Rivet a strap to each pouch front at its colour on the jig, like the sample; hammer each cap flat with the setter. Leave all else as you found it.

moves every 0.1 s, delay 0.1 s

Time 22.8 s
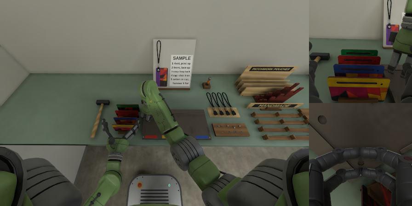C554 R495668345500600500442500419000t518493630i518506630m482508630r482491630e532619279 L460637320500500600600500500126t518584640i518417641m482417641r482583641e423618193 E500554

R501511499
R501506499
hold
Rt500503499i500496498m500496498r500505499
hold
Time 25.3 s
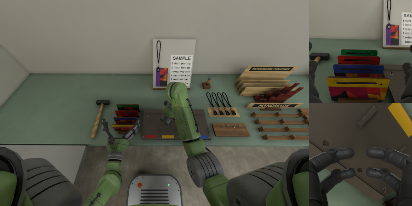C554 R528662337499600501430500428017t518484631i518516631m482516631r482484631e546620265 L460637320500500600600500500126t518584640i518417641m482417641r482583641e423618193 E500554

R552500487499507499500
R553500487500507499500
R553499487500507499500
R553499487499507499500
R553499487499507499500
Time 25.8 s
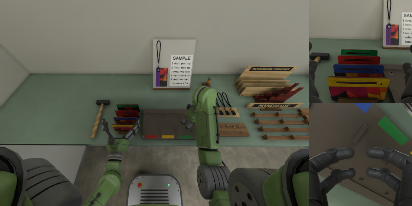C554 R556661331499600501421500438017t518484631i518516631m482516631r482484631e552619256 L460637320500500600600500500126t518584640i518417641m482417641r482583641e423618193 E500554

R553500487500507499500
R553500488500507499500
R553500487499507499500
R553499487500507499500
R552499487500507499500
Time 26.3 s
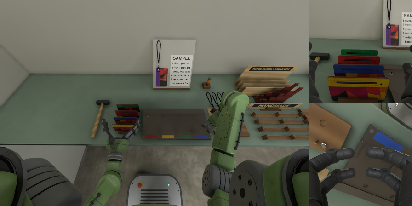C554 R585661324499600500414500449017t518484631i518516631m482516631r482484631e556618256 L460637320500500600600500500126t518584640i518417641m482417641r482583641e423618193 E500554

R551500487500507499500
R548503488500506499500
R541507490499505499500
R526512494499504499500
R511515498
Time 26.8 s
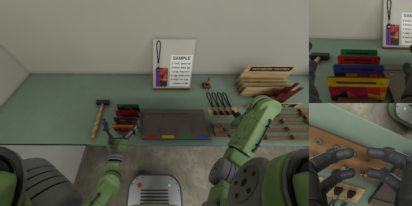C554 R611662318499600500409499460017t518484631i518516631m482516631r482484631e564617260 L460637320500500600600500500126t518584640i518417641m482417641r482583641e423618193 E500554

R503510499
hold
hold
hold
hold
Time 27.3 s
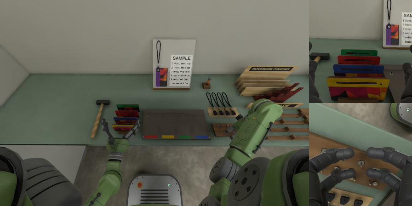C554 R614666317500600500408500461017t518484631i518516631m482516631r482484631e565619260 L460637320500500600600500500126t518584640i518417641m482417641r482583641e423618193 E500554

hold
hold
R499500500
hold
R499500500
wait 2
R500506500
